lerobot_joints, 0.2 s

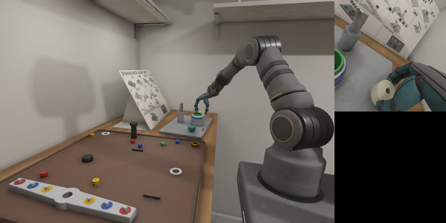R joints 60 34 -10 81 44 42 -66, 341 -475 57, 0 -1 -100, 88 -47 1, 36, tips 12 13 104, 20 62 105, 6 62 105. Torso joints 475. Base. Camera 260 514 283, 26 -94 -23, -96 -27 3
{"j1.pos": 60.4, "j2.pos": 34.5, "j3.pos": -9.7, "j4.pos": 80.7, "j5.pos": 43.5, "j6.pos": 42.3, "j7.pos": -66.3, "grip.pos": 45, "thumb_x.pos": 12.4, "thumb_y.pos": 13.4, "thumb_z.pos": 104.4, "index_x.pos": 19.8, "index_y.pos": 62.2, "index_z.pos": 105.4, "middle_x.pos": 5.5, "middle_y.pos": 61.9, "middle_z.pos": 105.4, "t1.pos": 475.1, "forward.pos": 0.0, "left.pos": 0.0, "turn_left.pos": 0.0}

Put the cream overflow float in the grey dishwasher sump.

{"j1.pos": 61.1, "j2.pos": 35.5, "j3.pos": -8.8, "j4.pos": 81.8, "j5.pos": 44.7, "j6.pos": 40.4, "j7.pos": -68.3, "grip.pos": 26, "thumb_x.pos": 13.8, "thumb_y.pos": 25.6, "thumb_z.pos": 102.7, "index_x.pos": 19.2, "index_y.pos": 56.0, "index_z.pos": 104.5, "middle_x.pos": 5.6, "middle_y.pos": 55.6, "middle_z.pos": 103.2, "t1.pos": 475.2, "forward.pos": -0.1, "left.pos": 0.1, "turn_left.pos": 0.0}
